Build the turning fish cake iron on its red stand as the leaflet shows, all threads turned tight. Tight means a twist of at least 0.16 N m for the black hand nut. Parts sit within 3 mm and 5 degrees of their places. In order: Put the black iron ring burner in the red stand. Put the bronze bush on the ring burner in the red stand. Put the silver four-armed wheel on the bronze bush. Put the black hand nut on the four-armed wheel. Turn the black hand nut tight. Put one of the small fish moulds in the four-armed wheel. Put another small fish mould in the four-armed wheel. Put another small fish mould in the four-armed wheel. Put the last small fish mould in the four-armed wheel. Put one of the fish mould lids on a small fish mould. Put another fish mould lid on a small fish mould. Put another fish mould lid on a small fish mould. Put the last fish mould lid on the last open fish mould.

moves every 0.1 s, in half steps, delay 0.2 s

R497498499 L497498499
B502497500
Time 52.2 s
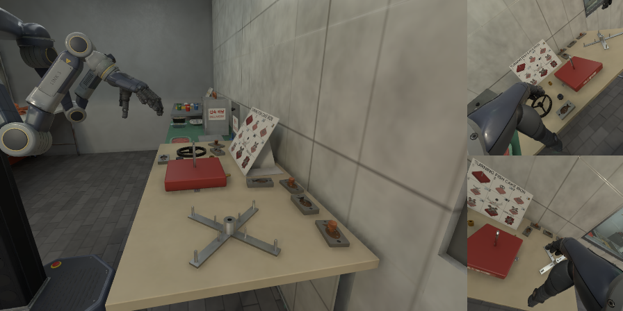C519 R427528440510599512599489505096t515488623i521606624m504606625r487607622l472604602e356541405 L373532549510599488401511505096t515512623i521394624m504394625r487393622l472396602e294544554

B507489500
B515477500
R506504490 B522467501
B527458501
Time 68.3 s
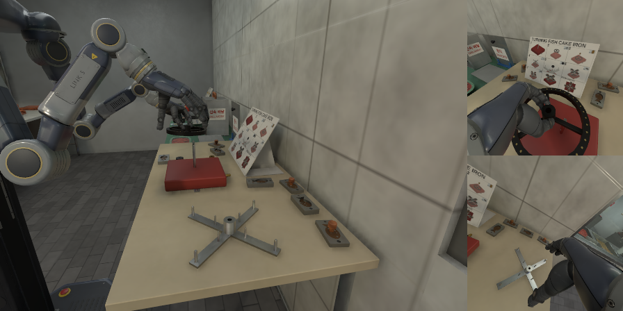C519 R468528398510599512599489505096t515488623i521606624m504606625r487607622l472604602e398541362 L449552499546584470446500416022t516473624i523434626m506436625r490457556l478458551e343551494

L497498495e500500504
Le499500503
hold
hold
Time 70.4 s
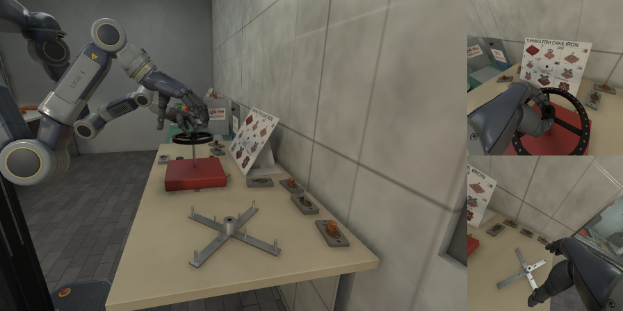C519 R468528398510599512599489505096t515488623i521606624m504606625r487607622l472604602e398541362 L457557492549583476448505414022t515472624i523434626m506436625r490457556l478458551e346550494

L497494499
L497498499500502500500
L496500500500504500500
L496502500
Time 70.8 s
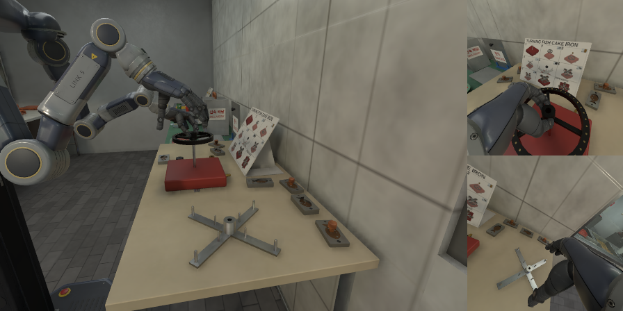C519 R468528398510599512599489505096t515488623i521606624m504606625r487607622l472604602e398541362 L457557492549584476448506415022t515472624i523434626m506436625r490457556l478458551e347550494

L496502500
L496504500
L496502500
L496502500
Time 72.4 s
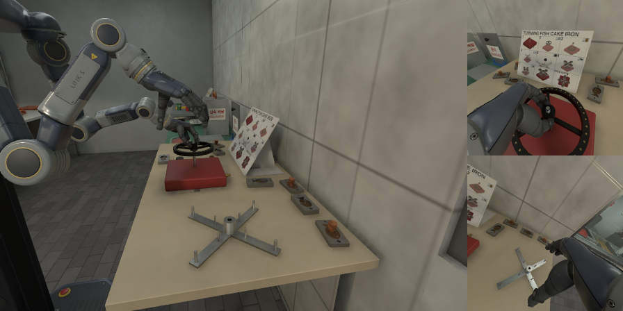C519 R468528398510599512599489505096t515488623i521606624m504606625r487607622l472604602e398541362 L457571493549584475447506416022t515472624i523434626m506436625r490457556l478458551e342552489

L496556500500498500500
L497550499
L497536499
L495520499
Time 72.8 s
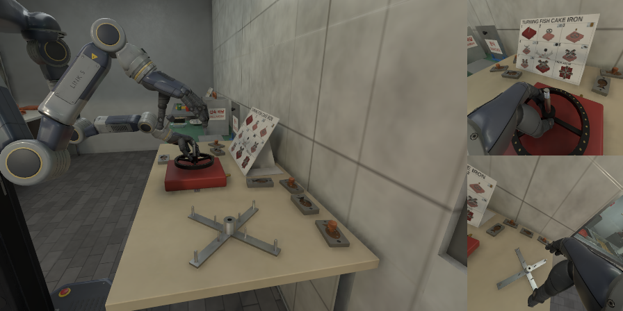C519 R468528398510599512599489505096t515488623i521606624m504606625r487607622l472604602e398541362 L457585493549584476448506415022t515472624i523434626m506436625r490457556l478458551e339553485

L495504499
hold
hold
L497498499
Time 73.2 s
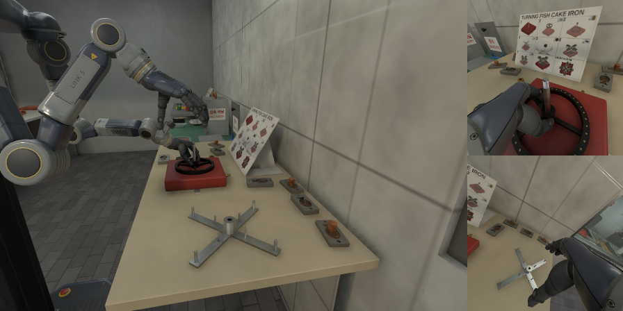C519 R468528398510599512599489505096t515488623i521606624m504606625r487607622l472604602e398541362 L457590493549584476448506415022t515472624i523434626m507436625r490457556l478458551e338553484

L496494500
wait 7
Lt504472490i499516495m499512495
L497500499498500497500t502486496i500508498m499506498
L497502499497500495500t500501500i499500500m501500500
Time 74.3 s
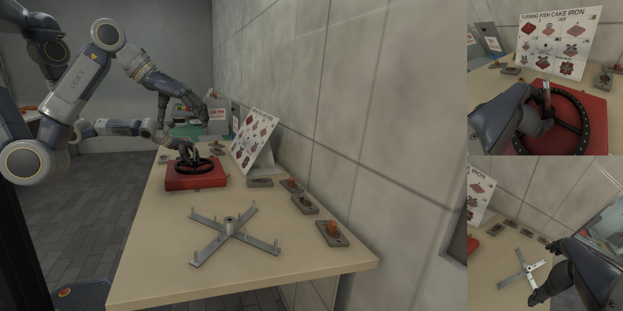C519 R468528398510599512599489505096t515488623i521606624m504606625r487607622l472604602e398541362 L457590493549584476448506415022t515472624i523434626m507436625r490457556l478458551e338553484

L497500499497500495500t500502500i499498500m501498500
L497500499497500495500t500502500i499497500m500497500
L497500499497500495500t500503500i500496500m500496500
L497500499497500495500t500508500i500492500m500491500r500502502l500501502
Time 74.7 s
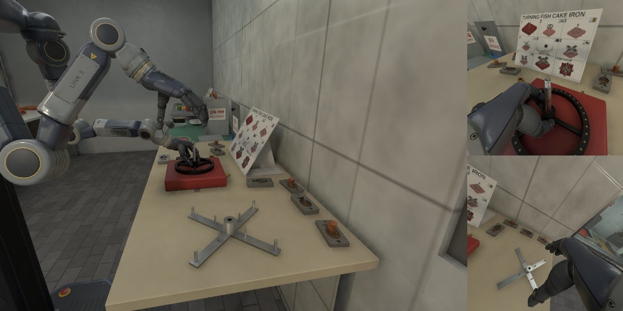C519 R468528398510599512599489505096t515488623i521606624m504606625r487607622l472604602e398541362 L457590493551582475448506415026t515475624i523433626m507434625r490457556l478458551e337554483

L497500499497502495500t500509500i500492500m500490500r500501504l501502503
L496500500497502495500t500506500r501503505l501502505
L497498502498500497500r500501506
hold
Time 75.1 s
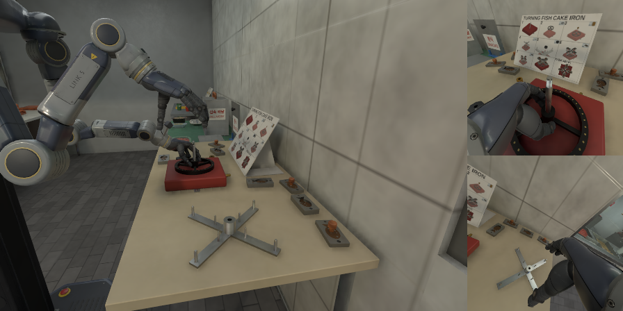C519 R468528398510599512599489505096t515488623i521606624m504606625r487607622l472604602e398541362 L457590492554579473448506415042t515482624i523425626m507425625r490459558l478459553e336554481

Lr500499503l500500502
Lr500500502
Lr500500502l500500502
hold
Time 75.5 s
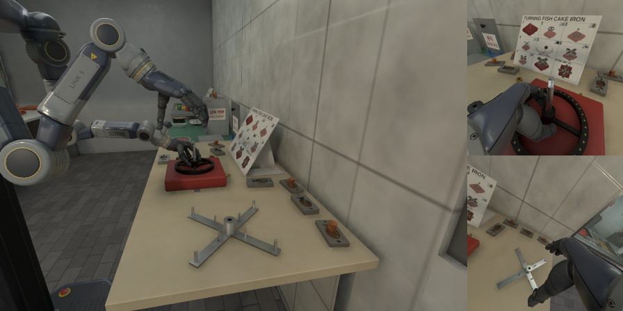C519 R468528398510599512599489505096t515488623i521606624m504606625r487607622l472604602e398541362 L457590493555578472448506415047t515484624i523423626m507422625r490460564l478461557e335554480

L492492502r500500501
L482482508l501500501
L474470522496500498500i501499499
L465458539495498496500
L467458559494498490500
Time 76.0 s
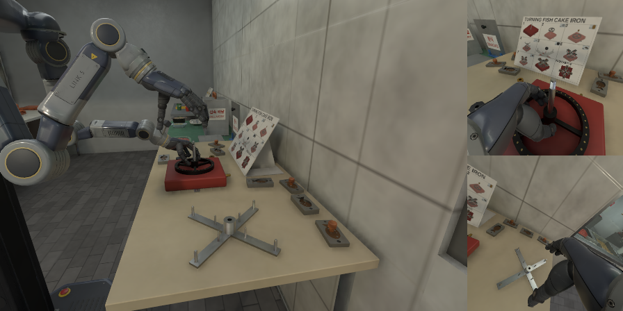C519 R468528398510599512599489505096t515488623i521606624m504606625r487607622l472604602e398541362 L455588493555578472448506415047t515484624i523423626m507422625r490460566l479461559e334554478

L479470575488498484500
L494484587487496482500
L502496594487494482500
L507506594488494484500
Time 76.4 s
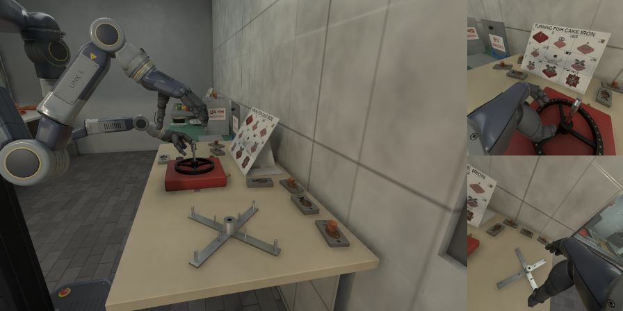C519 R468528398510599512599489505096t515488623i521606624m504606625r487607622l472604602e398541362 L450580505561572468449505414047t515484624i524422625m507422625r490460566l479461559e332554471

L508514593491494489500
L509520590495492499500e517490576
L508526588498492504500
L508530584500492507500
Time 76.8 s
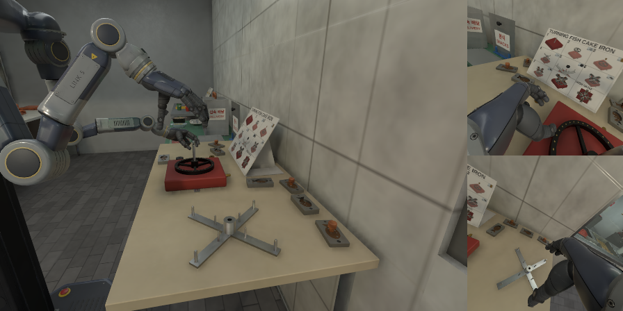C519 R468528398510599512599489505096t515488623i521606624m504606625r487607622l472604602e398541362 L452581526570562465453503412047t515484624i524422625m507422625r490460566l479461559e335554481

L510532576502494508500
L507526563502494508500
L503518545501496506500
L501512525500498504500
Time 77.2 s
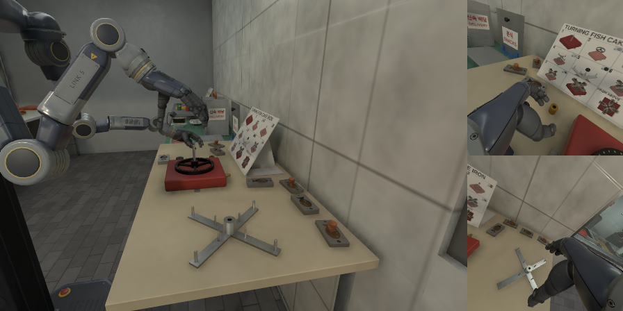C519 R468528398510599512599489505096t515488623i521606624m504606625r487607622l472604602e398541362 L454588544569565468458500409047t515484624i524422625m507422625r490460566l479461559e340550497

L499508510
hold
hold
L498498497
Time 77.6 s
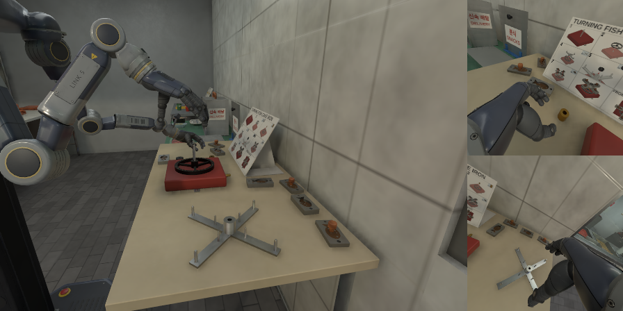C519 R468528398510599512599489505096t515488623i521606624m504606625r487607622l472604602e398541362 L455592551567568470460499409047t515484624i524422625m507422625r490460566l479461559e342548503

hold
L499498498
hold
hold
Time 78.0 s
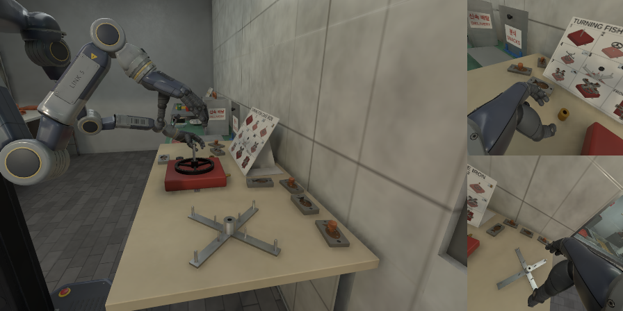C519 R468528398510599512599489505096t515488623i521606624m504606625r487607622l472604602e398541362 L455592551567568470460499408047t515484624i524422625m507422625r490460566l479461559e342548503

L499498498
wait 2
L511504496
L525510492503500501500
L541518487
L553526483
L554534482
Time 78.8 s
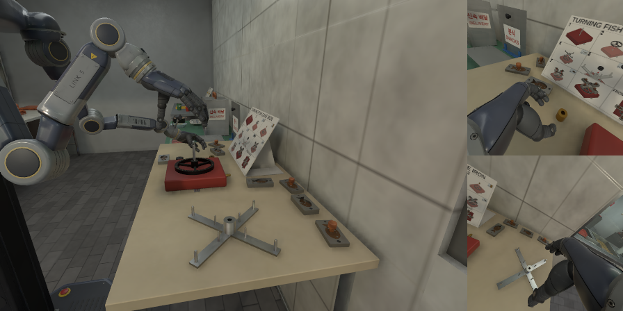C519 R468528398510599512599489505096t515488623i521606624m504606625r487607622l472604602e398541362 L458593550567568470460500409047t515484624i524422625m507422625r490460566l479461559e345547504

L547538481t500496500i500504500m500504500
L531534486t500488500i500512500m500512500
L513526495t500488500m500512500
L502512499t500489500i500511500m500511500
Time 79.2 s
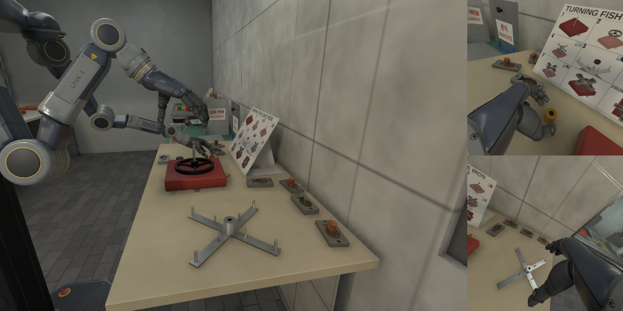C519 R468528398510599512599489505096t515488623i521606624m504606625r487607622l472604602e398541362 L470600547567568470459500409046t515484624i524423625m507423625r490460566l479461559e356543507

Lt500497500i500504500m500505500
Lt500502500i500504501m500500499
Lt500495498i499501499m499503498
Lt501486496i499504498m499506497r500500497l500500498
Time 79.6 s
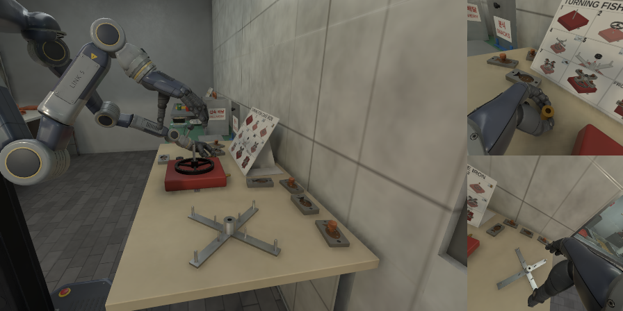C519 R468528398510599512599489505096t515488623i521606624m504606625r487607622l472604602e398541362 L472604546567568471460500408023t515473625i524435625m507435626r490460566l479461559e359540510

L497498499t502479494i498507497m499510497
Lt502480494i499508498m500510497r500500497l500500497
Lr500500497
Lt500482495r500500497l501499498
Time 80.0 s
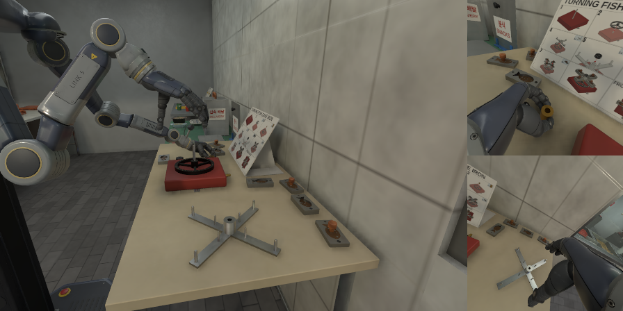C519 R468528398510599512599489505096t515488623i521606624m504606625r487607622l472604602e398541362 L472604546567568471460500408020t516471624i524436625m506435625r490460564l479461558e359540510

Lr500500497l501499498
L498498497t499488497i499505499m500507498r500500497l500499498
Ll500500498
Lt498488496r500499497l500500498
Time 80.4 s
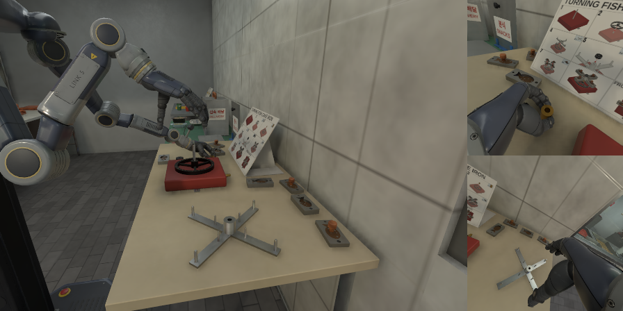C519 R468528398510599512599489505096t515488623i521606624m504606625r487607622l472604602e398541362 L472604546567568471460500408020t516471624i524437625m506436625r490460560l479460555e359540510

Ll500499498
hold
hold
L498480492500502500500i499504498r499499499l500499499
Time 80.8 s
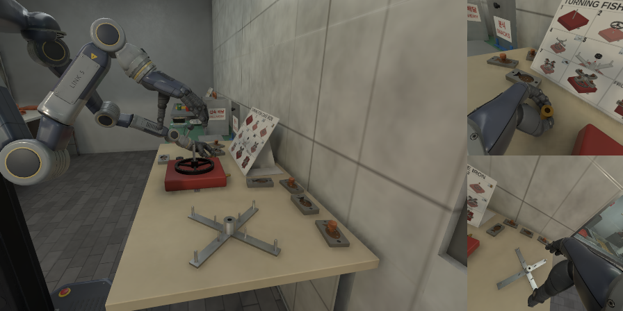C519 R468528398510599512599489505096t515488623i521606624m504606625r487607622l472604602e398541362 L472604546567568471460500408020t515471624i524437625m507435625r490459557l479459552e359540510

L496460489500504500500
L492438475501508502500
L487424459501516502500t501488497m499508497r500498500
L485418446503520501500t501486496i499504499m499510496
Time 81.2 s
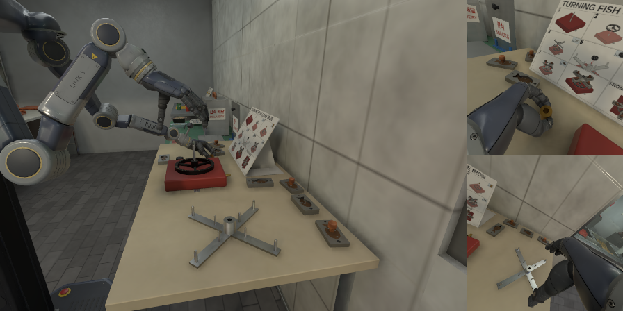C519 R468528398510599512599489505096t515488623i521606624m504606625r487607622l472604602e398541362 L471601545566569470458500409020t514471624i524438624m507435626r490458556l478458551e357543507

L484420437502524503500t501484496i499505499
L484424433502526503500t502482495i499506499m500511496e477506500
L485424432502526503500i499506498m500511495e481502504
L483428429502528503500t501483495e488500503
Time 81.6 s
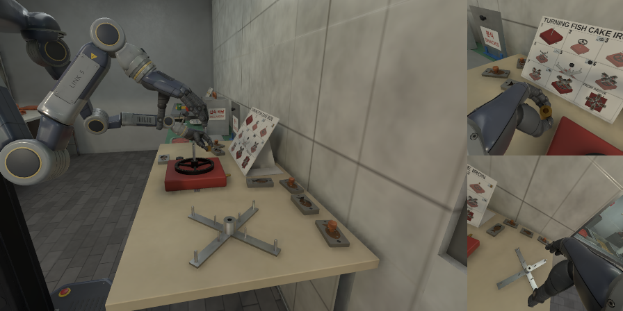C519 R468528398510599512599489505096t515488623i521606624m504606625r487607622l472604602e398541362 L468584534560571462446500416019t514470624i523437624m506435626r490457556l478458551e350547502

L483430424502530503500e493500504
L483434420502530503500e497498507
L482440418504532502500e501496509
L482448422504530502500e503494512
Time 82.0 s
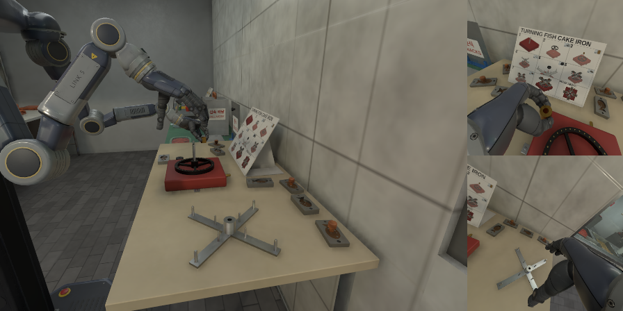C519 R468528398510599512599489505096t515488623i521606624m504606625r487607622l472604602e398541362 L464569519550573453431500428019t515470624i523438624m506435625r490457556l478458551e346548502

L483456429502528503500
L484464430501528502500
L486474436503526501500
L490496455501518502500
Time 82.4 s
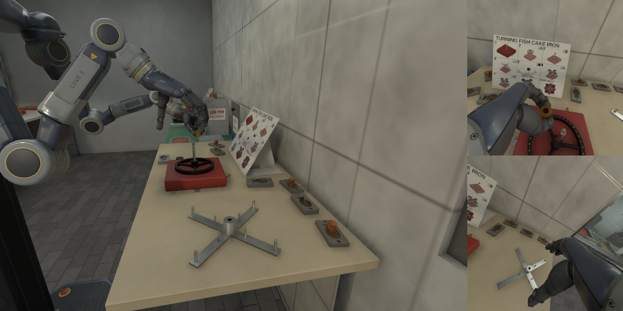C519 R468528398510599512599489505096t515488623i521606624m504606625r487607622l472604602e398541362 L460558503537576446417500443019t515470624i523438624m506435625r490457556l478458551e346547503

L492514475501510502500
L496516489500504500500
L498508497
L497502499
